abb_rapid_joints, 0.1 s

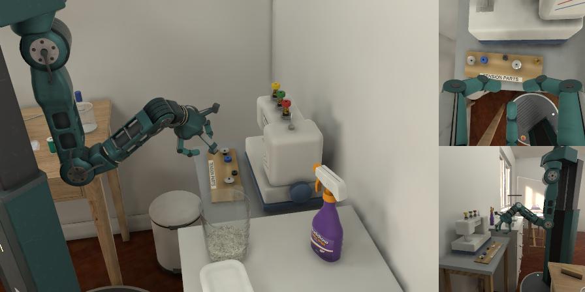R joints 39 -6 131 38 -77 124, 411 -171 142, 38 -20 -90, -89 -34 -30, 41, tips 0 -29 136, 25 15 136, -25 15 136. Torso joints 653. Base. Camera -475 -979 909, 64 55 -53, 62 -78 -5
MoveAbsJ [39.5,-5.7,131.4,37.7,-77.3,124.2], vmax, fine, tool0;
g_MoveTo 41.3;
Set_thumb [0.0,-28.7,136.3];
Set_index [25.2,14.5,136.2];
Set_middle [-25.2,14.6,136.1];
Set_torso [653.3];
Set_base [0.0,0.0,0.0];

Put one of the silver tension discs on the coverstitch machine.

MoveAbsJ [39.5,-4.9,132.7,37.5,-79.0,125.6], vmax, fine, tool0;
g_MoveTo 41.7;
Set_thumb [0.0,-28.2,136.2];
Set_index [25.3,14.9,136.3];
Set_middle [-25.3,14.9,136.2];
Set_torso [628.2];
Set_base [-0.2,0.0,0.0];
